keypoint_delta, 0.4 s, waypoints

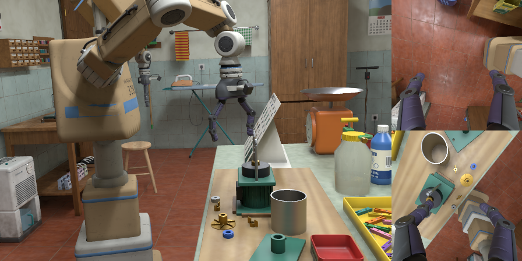R 90 215 1039, 0 100 0, -90 0 -44, 93, tips 0 -55 146, 0 55 147. L -271 239 2062, 0 100 0, 15 0 -99, 126, tips 0 75 146, 0 -74 147. Base. Camera 470, -1 19 98, 100 5 0

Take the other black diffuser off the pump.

R571543577489501525510500477t500500500i500500500 L500500500501500500501500500 B500500500
